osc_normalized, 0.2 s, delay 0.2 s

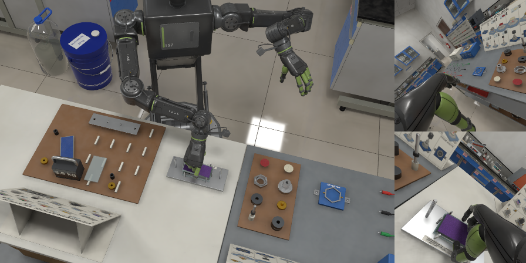R 608 26 48, 2 3 -100, 92 -38 0, 33, tips 15 14 110, 16 79 111, 6 45 62, -10 43 56, -22 42 51. L 400 422 269, 22 13 -97, -83 -49 -26, 96, tips 15 12 123, 21 -106 124, 4 -106 125, -13 -107 122, -28 -104 102. Base. Camera 1397 -103 1510, -55 8 -83, 12 99 2

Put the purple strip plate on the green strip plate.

[0.007, 0.007, -0.003, 0.006, 0.003, 0.000, 0.63, 0.000, 0.000, 0.000, 0.000, 0.000, 0.000, 0.000, 0.000, 0.000, 0.000, 0.000, 0.000, 0.000, 0.000, 0.000, 0.000, 0.000, 0.000, 0.000, 0.000, 0.000, -1.00, 0.000, 0.000, 0.000, 0.000, 0.000, 0.000, 0.000, 0.000, 0.000, 0.000, 0.000, 0.000, 0.000, 0.000, 0.000, 0.000, 0.000, 0.000]
